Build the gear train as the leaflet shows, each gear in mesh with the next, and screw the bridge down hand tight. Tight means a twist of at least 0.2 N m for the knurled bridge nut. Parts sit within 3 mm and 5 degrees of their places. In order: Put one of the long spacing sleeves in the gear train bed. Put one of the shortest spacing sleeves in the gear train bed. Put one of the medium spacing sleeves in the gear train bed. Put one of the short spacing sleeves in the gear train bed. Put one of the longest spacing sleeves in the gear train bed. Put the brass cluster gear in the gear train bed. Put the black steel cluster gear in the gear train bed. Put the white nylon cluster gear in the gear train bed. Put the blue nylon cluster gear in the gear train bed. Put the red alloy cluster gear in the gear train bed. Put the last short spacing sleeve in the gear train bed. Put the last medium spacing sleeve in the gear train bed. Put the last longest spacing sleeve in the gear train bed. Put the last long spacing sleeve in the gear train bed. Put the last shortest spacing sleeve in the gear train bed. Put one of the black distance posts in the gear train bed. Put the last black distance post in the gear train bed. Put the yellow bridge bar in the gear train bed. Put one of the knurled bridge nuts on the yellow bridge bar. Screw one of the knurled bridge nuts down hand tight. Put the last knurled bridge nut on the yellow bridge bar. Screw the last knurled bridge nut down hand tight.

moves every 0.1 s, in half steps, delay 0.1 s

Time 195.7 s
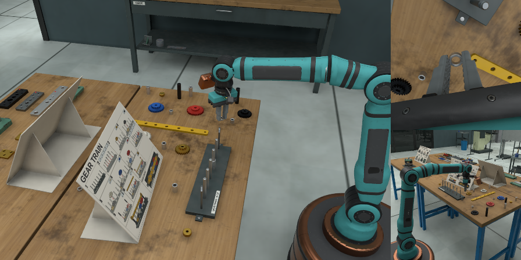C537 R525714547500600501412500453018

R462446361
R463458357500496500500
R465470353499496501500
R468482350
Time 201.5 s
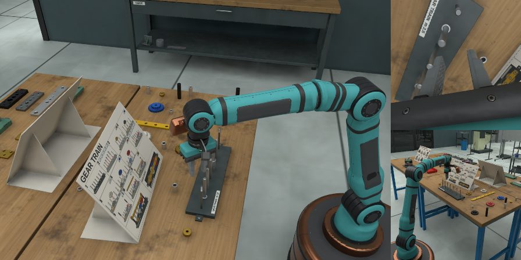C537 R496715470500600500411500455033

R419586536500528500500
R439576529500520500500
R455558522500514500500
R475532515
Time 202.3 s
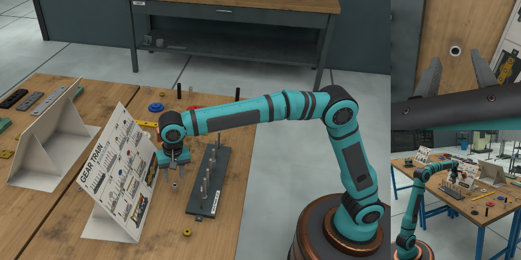C537 R480732477499600500404499471043

hold
hold
R503514503
R503532506
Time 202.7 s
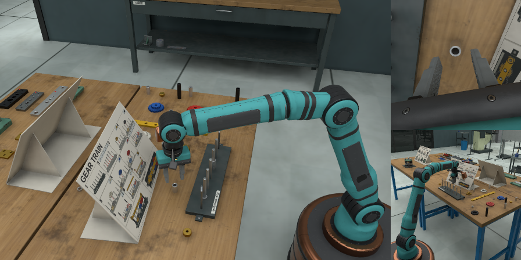C537 R480732477500600500404500471043

R503544506
R501542504
R503536500
R503532500
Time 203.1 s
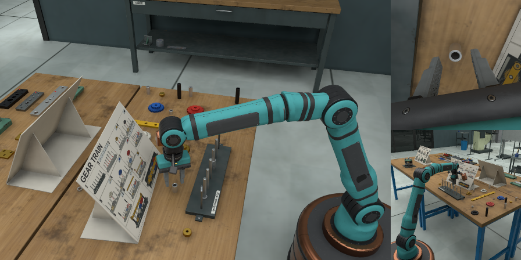C537 R480739477500600500404500471043

R503520500
hold
hold
R501496501500500500468
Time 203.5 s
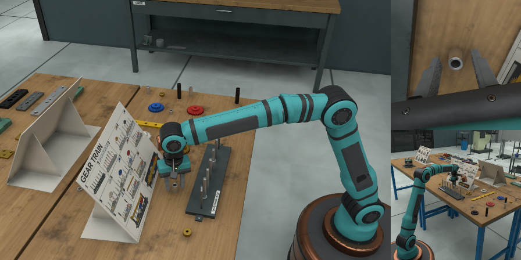C537 R480743477500600500404500471043

hold
hold
hold
hold
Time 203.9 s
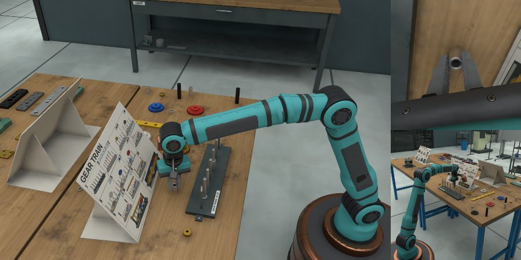C537 R480743477500600500404500471018

hold
R511468503500498500490
R522436507500494500500
R546402515500488500500
R570386523500482500500
R589382532500476500500
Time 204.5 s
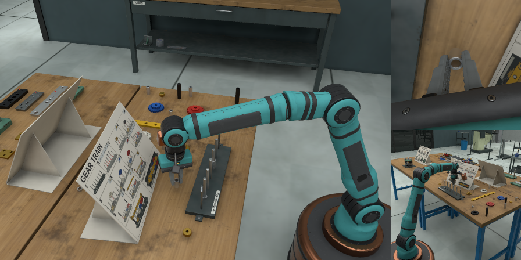C537 R484733479500600500406500467018

R602386537500474500500
R606404541500474500500
R604424542500478500500
R592454540500482500500
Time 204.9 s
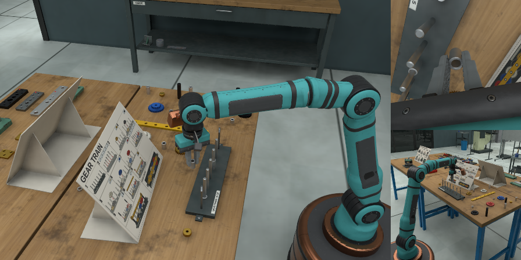C537 R501715485500600500412500453018

R577478533500488500500
R549494520
hold
hold
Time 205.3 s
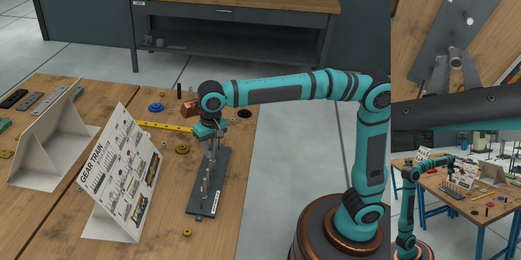C537 R513711490499600500415499447018

R501498501
hold
R503498500500500500500
R503506500
R504514502
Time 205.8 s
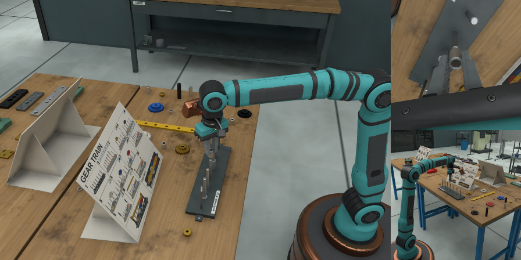C537 R513711490500600500415500447018

R504520502
R504518502
R503520500
R501524501
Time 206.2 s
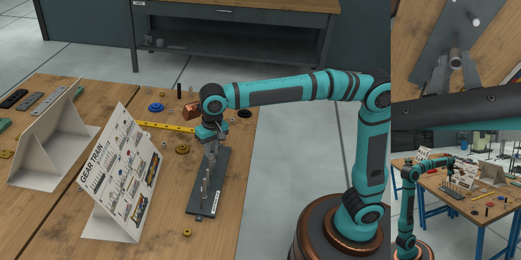C537 R513714490500600500415500447018

R501538501
R501554501
R503568500
R503572500
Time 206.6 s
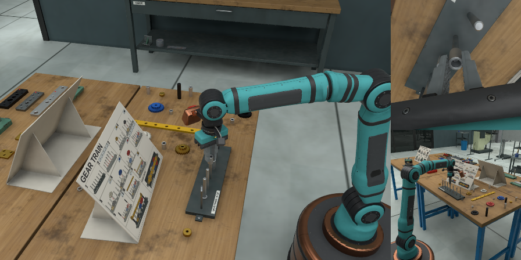C537 R513722490500600500415500447018

R503572500
R503568500
R503556500
R503540500500500500516
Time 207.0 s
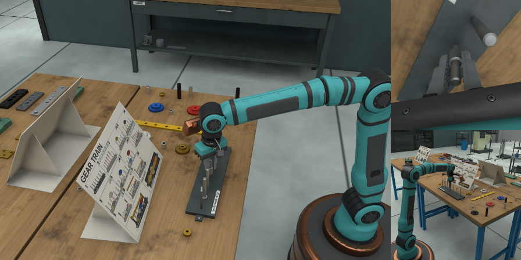C537 R513734490500600500415500447018

R501520501
hold
hold
hold
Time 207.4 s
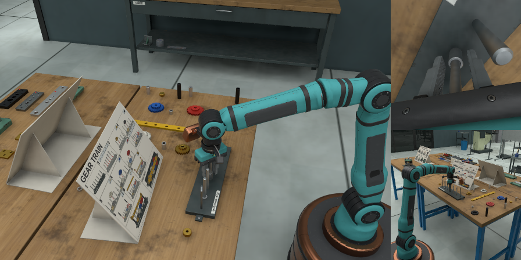C537 R513739490500600500415500447034

hold
R503472500
R503444500
R503420500
R503414503
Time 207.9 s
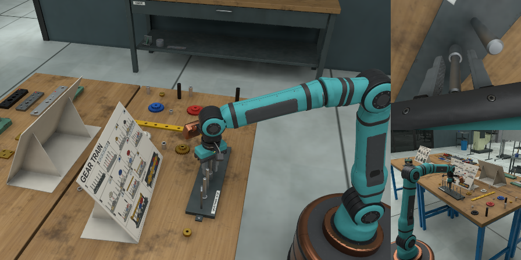C537 R513732490500600500415500447034

R500408506
R496402517
R482412554
R466430596500500500510
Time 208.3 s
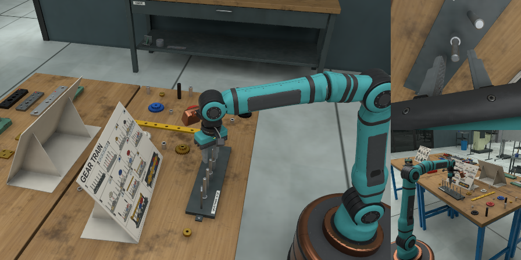C537 R512716492500600500415500447034

R452458631500498500500
R446478645
R447492649
R447504649501496499500
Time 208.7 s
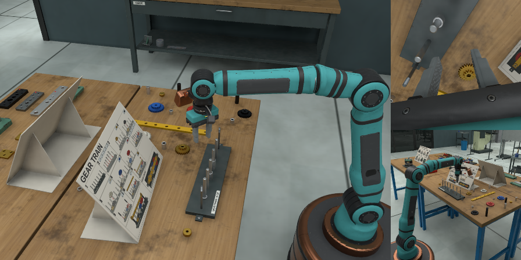C537 R503711515500600499415500447044

R447514649
R449522648501496501500
R449528648501496501500
R450532647501496501500
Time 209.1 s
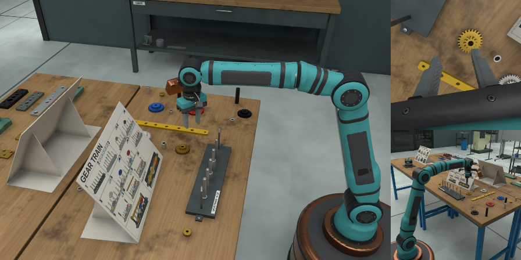C537 R493714540500600499417500445044

R450540647
R450544644501496501500
R452548642501496501500
R452548642501496501500
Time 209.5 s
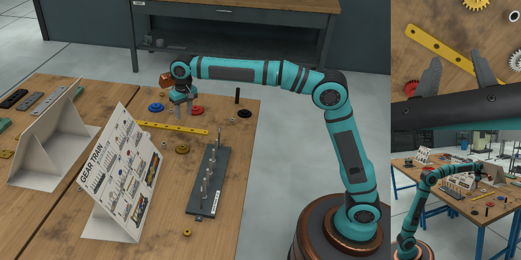C537 R485721565500600499418500443044

R450550641500496500500
R449550640500496500500
R451546632
R455542623503498500500
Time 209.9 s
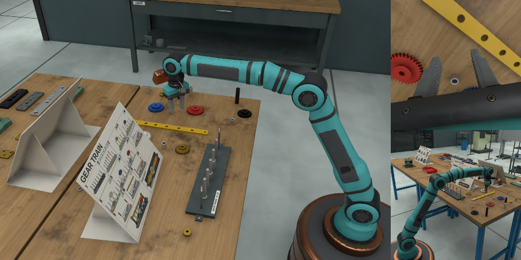C537 R476730589500600499419500441044

R462530603
R469520578501498501500
R481508547
hold
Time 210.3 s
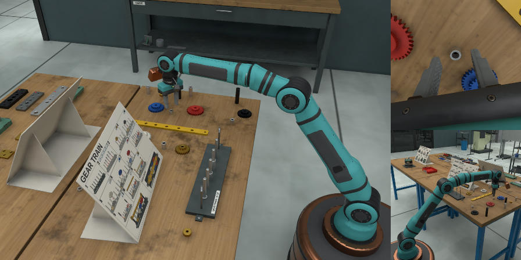C537 R469735604500600499420500440044

hold
hold
hold
hold
hold
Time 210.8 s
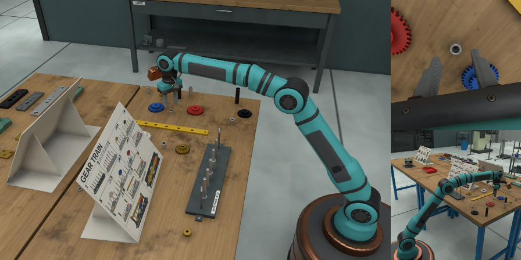C537 R469735605500600500420500440044

R500498497
hold
R502496496
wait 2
R501512499
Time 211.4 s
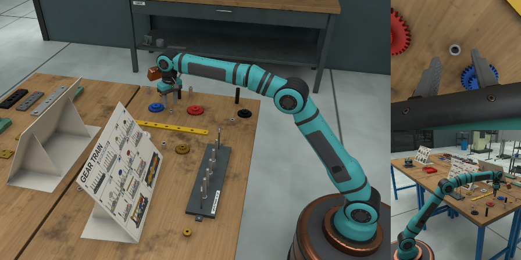C537 R469735604500600500420500440044

R503528500
R503538500
R503536500
R501530499
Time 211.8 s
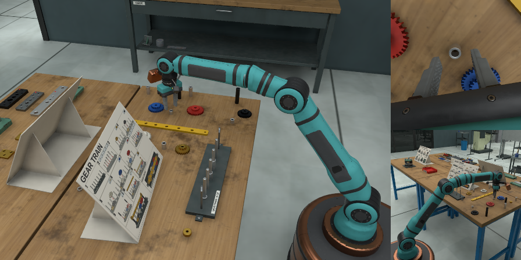C537 R469739605500600500420500440044

R501526499
hold
hold
R503498500
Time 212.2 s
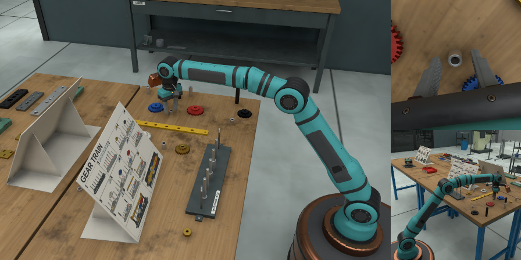C537 R469744604500600500420500440044

R503498500500500500468
hold
R501498499
hold
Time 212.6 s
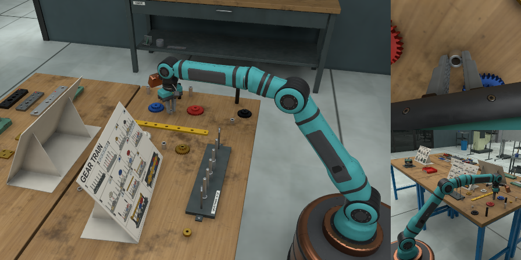C537 R469744605500600500420500440018

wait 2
R506472480500500500490
R514448460
R526426419501502501500
R539424385
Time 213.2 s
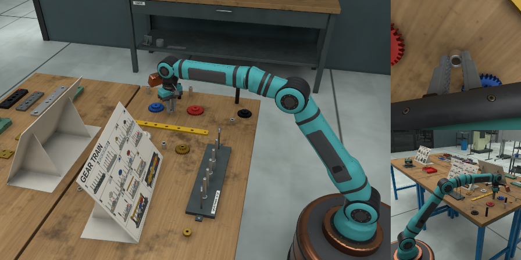C537 R471739601500600500420500440017

R544432359
R548436352500502500500
R548442349
R548444349499504499500
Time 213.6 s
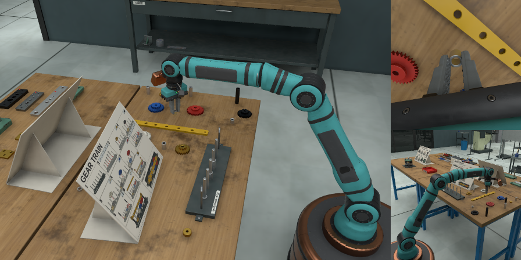C537 R478728578499600501419500441017

R550446348499504499500
R551450346
R551454346499504499500
R550458345
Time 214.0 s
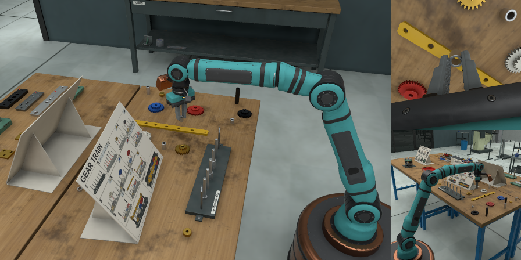C537 R486720552500600501418500443017

R550462345500504500500
R552466344
R553470342499504501500
R553474342
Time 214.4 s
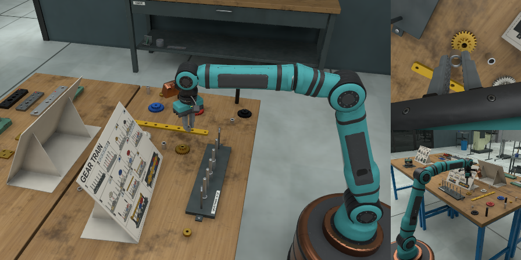C537 R494714525500600501417501445017

R553482342497504500500
R552486344
R550494348
R545498357499502499500
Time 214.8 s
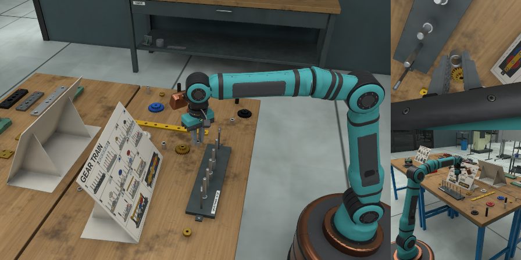C537 R503711498500600501416500446017

R537502381
R529502408
R518504446
hold
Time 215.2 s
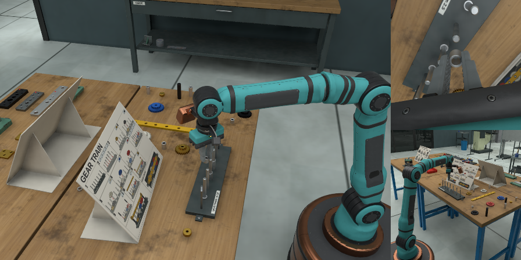C537 R509711478500600501415501447017

hold
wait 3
R504496502
hold
R506496503
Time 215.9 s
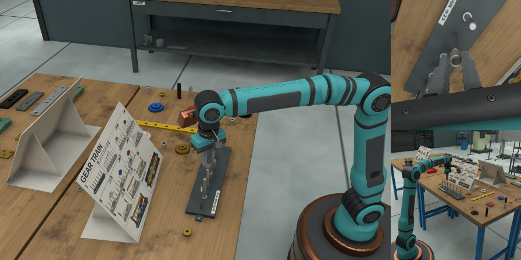C537 R510712476501600500415501447017

hold
hold
hold
R501506501500502503500
R501516501
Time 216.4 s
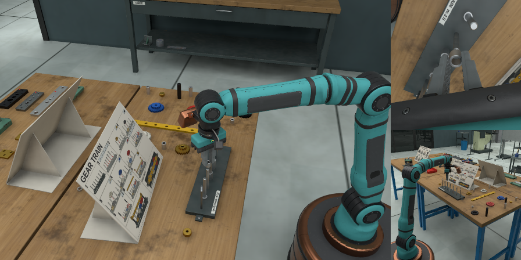C537 R510712477500600500415501447017

R501520501
R503518500
R503518500
R503524500
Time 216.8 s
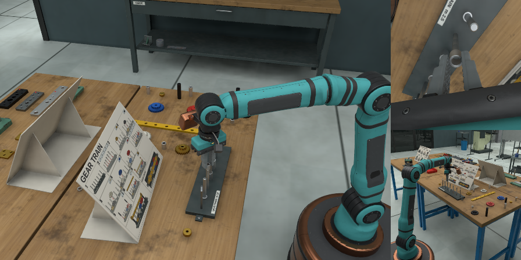C537 R510715477499600500415500448017

R503538500
R501556501
R503568500
R503572500
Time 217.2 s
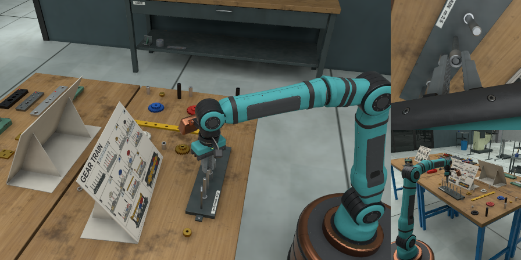C537 R510723477500600500415500448017

R503574500
R503568500
R503554500
R503538500500500500516
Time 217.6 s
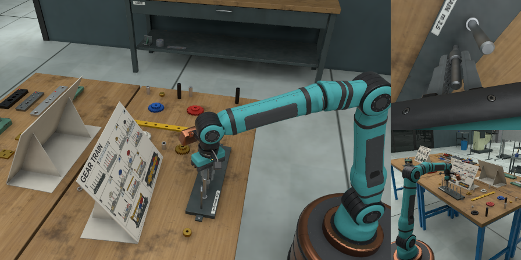C537 R510736477500600500415500448017

R503520500
hold
hold
hold
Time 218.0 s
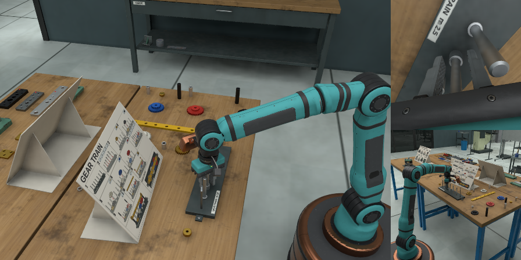C537 R510740476500600500415500448033

hold
R501470501
R501442501
R501418501
R504412502
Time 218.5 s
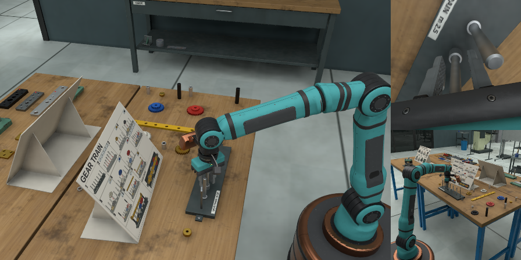C537 R510734477500600500415500448033

R503404503
R501396513
R496400552500496500500
R493416599500492500510
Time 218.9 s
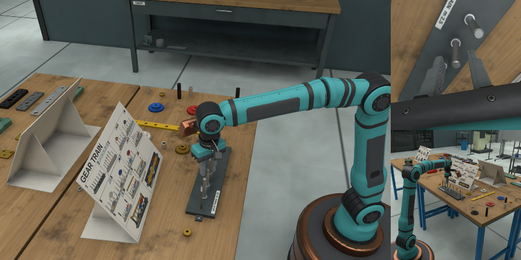C537 R510718478499600500415500448033

R490442640500488500500
R489464657500484500500
R486484662500482500500
R486494665500480500500
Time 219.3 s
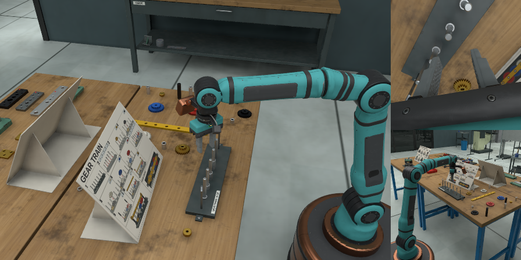C537 R508708500500600500419499441043

R486504665500480500500
R486506665501478501500
R488512664503476500500
R486514665503476500500
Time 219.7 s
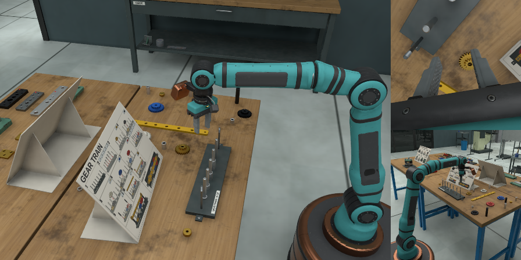C537 R505709528500600499427499432043

R488518664503474500500
R486520665501474501500
R488520664501474501500
R486522665501474501500
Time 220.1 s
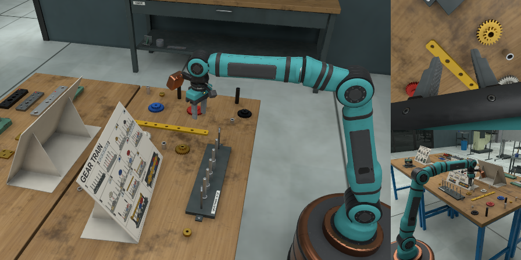C537 R502712555500600499438499421043

R485524664501474499500
R485526664501474499500
R486526662501476499500
R488524661501476501500
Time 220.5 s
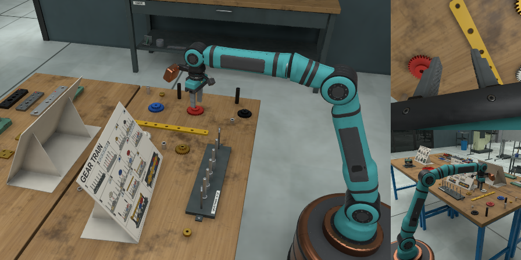C537 R499716583500600499451499413043

R488524661501476501500
R485524661501476501500
R485524661501478501500
R484524659501480501500
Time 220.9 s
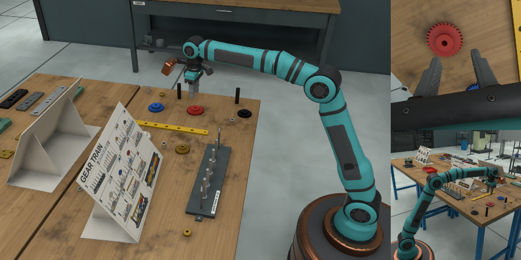C537 R497721611500600499464499407043

R485520652501482499500
R487518642501486499500
R488512617501488499500
R494508590501492501500
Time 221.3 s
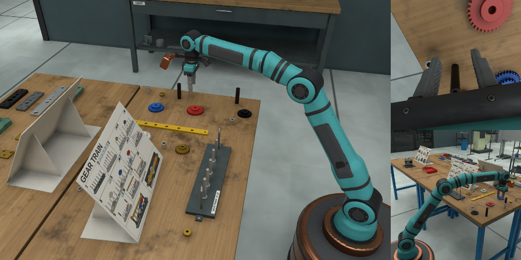C537 R494725637500600499474499403043

R495502551
R499500523
hold
hold
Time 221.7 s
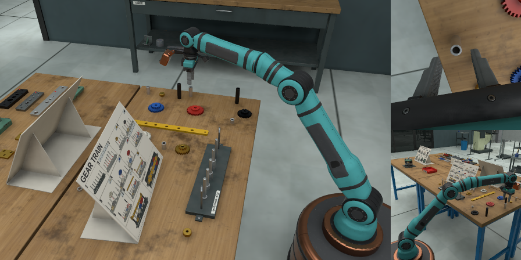C537 R493726647499600499477499403043

hold
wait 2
R499496496
R499496493
hold
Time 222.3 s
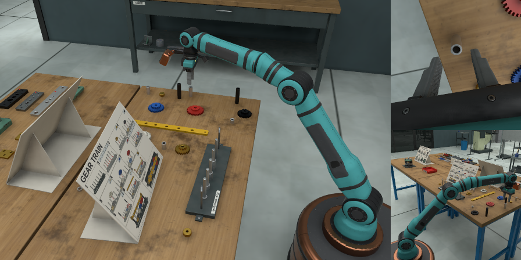C537 R493726646499600500477499403043

hold
hold
R501516499
R501536499501498499500
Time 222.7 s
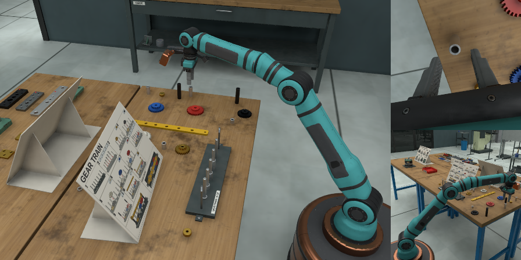C537 R492726646499600500477499403043

R501550499
R503548497
R503542497500500500500
R503536497
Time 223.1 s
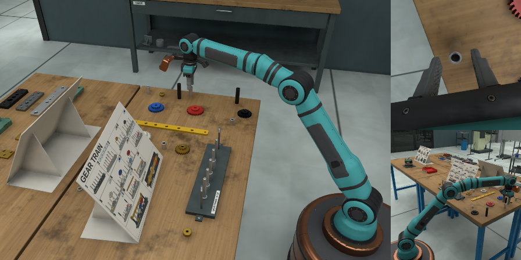C537 R493735646500600500478500403043

R500524497
R500510497
hold
R503496497500500500468
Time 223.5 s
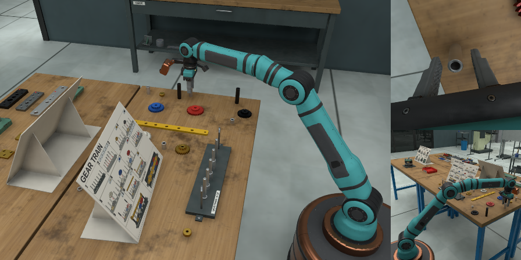C537 R493738646500600500477500403043

hold
hold
hold
R500498497
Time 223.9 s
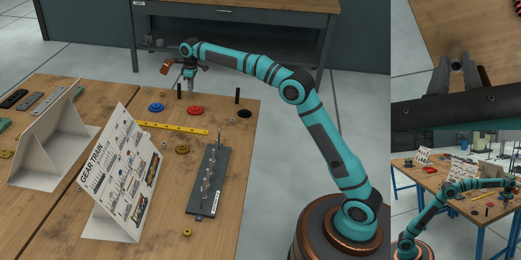C537 R493738646500600500477500403019

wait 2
R502466487500502500490
R504436472500506500500
R510410434501512501500
R515408396501518501500
R518420363500522500500
